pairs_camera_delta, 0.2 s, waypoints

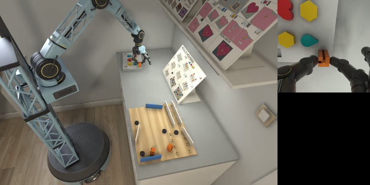R 9 -285 1531, 6 70 71, 99 -10 1, 24, tips 0 -25 176, 30 95 176, 0 23 178, -30 95 176. Camera 966, 1 -70 -71

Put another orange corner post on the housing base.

position x=+0 y=+0 z=+0 grip=+4 thumb thumb_x=+0 thumb_y=-3 thumb_z=+0 index index_x=+0 index_y=+3 index_z=-1 middle middle_x=+0 middle_y=+3 middle_z=-1 ring ring_x=+0 ring_y=+3 ring_z=-2
